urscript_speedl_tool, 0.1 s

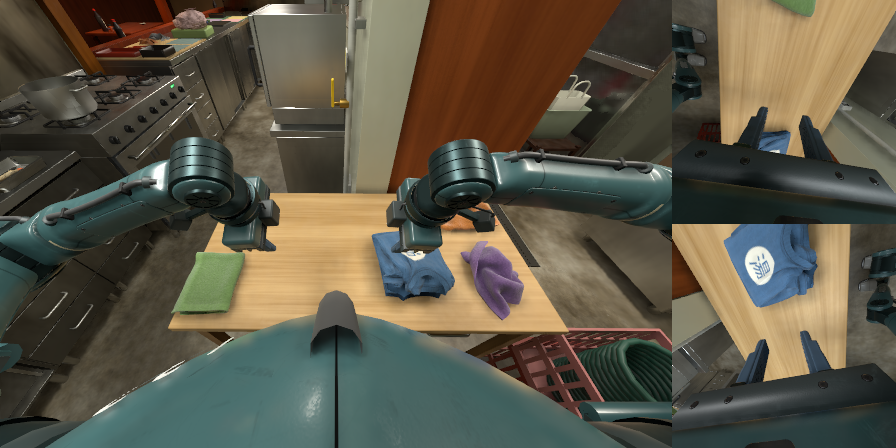R 121 349 277, -8 94 33, -4 33 -94, 45. L -130 347 278, 9 94 34, -3 -34 94, 45. Base. Head 0 49. Camera 1409, 0 75 66, 100 0 0

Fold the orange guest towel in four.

speedl(in_tool([0.000, 0.000, 0.000, 0.00, 0.00, 0.00]), a=5) # right
rq_move(150) # right
speedl(in_tool([0.000, 0.000, 0.000, 0.00, 0.00, 0.00]), a=5) # left
rq_move(150) # left
set_base([0.016, -0.176, 0.00])
set_head([0.00, 0.00])
